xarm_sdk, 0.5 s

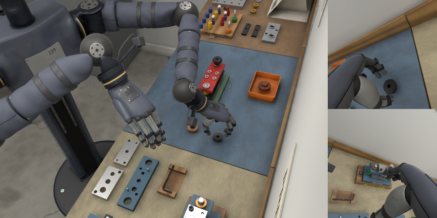R 574 36 312, 0 0 -100, 100 0 0, 96, tips 15 -12 123, 21 106 124, 4 106 125, -13 107 122, -28 104 102. L 598 298 52, 0 0 -100, -70 -71 0, 45, tips 15 -17 125, 24 -77 126, 6 -77 125, -10 -40 66, -21 -40 59. Camera 1002 -218 915, -54 40 -74, 68 73 -10
right.set_servo_cartesian([573.8, 36.1, 311.9, -180.0, 0.0, 90.0])
right.set_gripper_position(850)
right.move_thumb(14.9, -12.0, 123.1)
right.move_index(21.1, 105.6, 124.2)
right.move_middle(3.9, 106.3, 125.3)
right.move_ring(-12.6, 106.7, 121.6)
right.move_little(-28.2, 104.3, 102.2)
left.set_servo_cartesian([597.5, 297.7, 52.1, -179.9, 0.2, -44.5])
left.set_gripper_position(398)
left.move_thumb(15.3, -16.7, 124.6)
left.move_index(24.2, -76.7, 125.6)
left.move_middle(6.1, -76.6, 125.1)
left.move_ring(-9.6, -40.2, 65.7)
left.move_little(-21.5, -39.6, 59.2)

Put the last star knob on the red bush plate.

right.set_servo_cartesian([573.1, 36.8, 312.3, -180.0, 0.0, 90.0])
left.set_servo_cartesian([596.3, 299.3, 34.1, -179.8, 0.1, -44.5])
left.set_gripper_position(348)
left.move_thumb(15.3, -21.7, 124.6)
left.move_index(24.2, -71.7, 125.6)
left.move_middle(6.1, -72.6, 125.1)
left.move_ring(-9.6, -40.7, 65.3)
left.move_little(-21.6, -39.7, 58.8)
